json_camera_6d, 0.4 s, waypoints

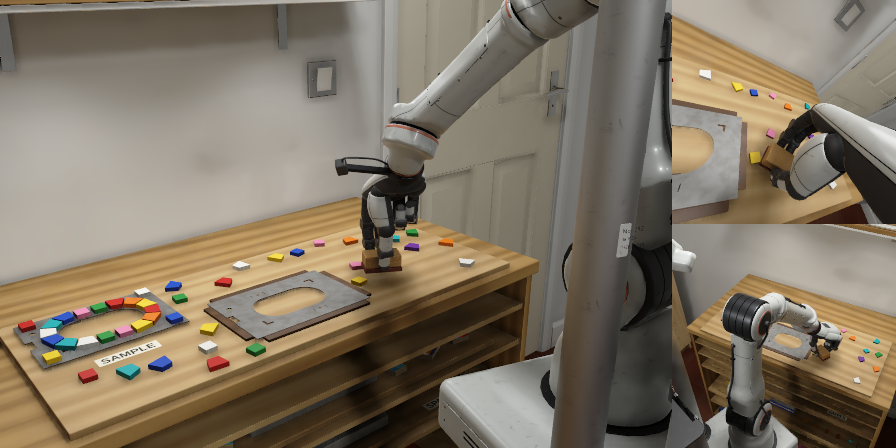R 83 57 1290, 1 95 33, -15 -32 94, 34, tips 21 39 176, 33 94 178, 9 95 177, -15 61 80, -31 59 73. Base. Camera 550, -1 -94 -33
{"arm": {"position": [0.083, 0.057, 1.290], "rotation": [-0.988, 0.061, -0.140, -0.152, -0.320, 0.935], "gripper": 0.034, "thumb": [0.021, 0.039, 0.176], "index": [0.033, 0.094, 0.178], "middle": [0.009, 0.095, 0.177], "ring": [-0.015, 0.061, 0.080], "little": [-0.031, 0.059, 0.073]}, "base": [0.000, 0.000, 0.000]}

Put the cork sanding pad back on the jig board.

{"arm": {"position": [0.103, 0.059, 1.292], "rotation": [-0.939, 0.123, -0.320, -0.343, -0.307, 0.888], "gripper": 0.019, "thumb": [0.024, 0.068, 0.166], "index": [0.032, 0.079, 0.174], "middle": [0.009, 0.082, 0.173], "ring": [-0.015, 0.062, 0.079], "little": [-0.031, 0.059, 0.073]}, "base": [0.000, 0.000, 0.000]}
